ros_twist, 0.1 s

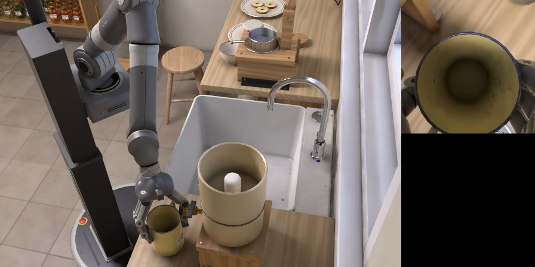R 1 -561 434, -11 -48 -87, -97 23 0, 92, tips 0 -59 176, 30 51 178, 0 56 178, -30 50 178. Camera -227 -1270 1520, 33 64 -70, 86 -51 -6

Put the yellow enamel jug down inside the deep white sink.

twist: {linear: {x: -0.024, y: 0.017, z: 0.041}, angular: {x: 0.00, y: 0.00, z: 0.00}}
gripper: {position: 0.077}
thumb: {thumb_x: 0.000, thumb_y: 0.000, thumb_z: 0.000}
index: {index_x: 0.000, index_y: 0.000, index_z: 0.000}
middle: {middle_x: 0.000, middle_y: 0.000, middle_z: 0.000}
ring: {ring_x: 0.000, ring_y: 0.000, ring_z: 0.000}
